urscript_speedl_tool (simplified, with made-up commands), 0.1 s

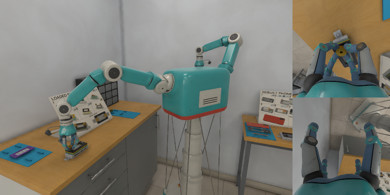R 475 229 1637, 0 100 0, -87 0 -49, 126, tips 0 -73 123, 72 0 123, 0 72 123, -72 0 123. L -403 479 830, 0 100 -1, -100 0 7, 20, tips 0 17 121, 17 0 122, 0 -16 122, -16 0 122. Base. Camera 536, 0 26 97, 100 2 0

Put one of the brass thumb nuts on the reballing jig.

right: speedl(in_tool([0.000, 0.000, 0.000, 0.00, 0.00, 0.00]), a=5)
right: rq_move(0)
right: set_thumb([0.000, 0.000, 0.000])
right: set_index([0.000, 0.000, 0.000])
right: set_middle([0.000, 0.000, 0.000])
right: set_ring([0.000, 0.000, 0.000])
left: speedl(in_tool([-0.003, -0.003, 0.009, -0.01, 0.01, 1.23]), a=5)
left: rq_move(244)
left: set_thumb([0.000, 0.000, 0.000])
left: set_index([0.000, 0.000, 0.000])
left: set_middle([0.000, 0.000, 0.000])
left: set_ring([0.000, 0.000, 0.000])
set_base([0.000, 0.000, 0.00])
